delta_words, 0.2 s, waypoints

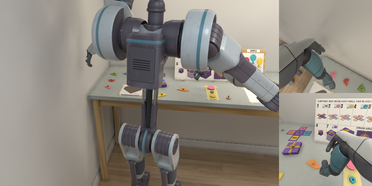R 371 685 1576, -52 85 8, 17 1 99, 22, tips 24 26 134, 26 82 135, 8 55 93. L -284 516 1548, 5 80 60, 75 -42 50, 119, tips 21 13 152, 30 -130 154, 6 -130 154. Base. Camera 788, -1 45 89, 100 2 0

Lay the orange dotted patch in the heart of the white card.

R right 2 down 30 near 4 tipnear 1 ccw 2 tipright 5 close 10t500508499i500495500m500500500 L right 0 tipaway 0
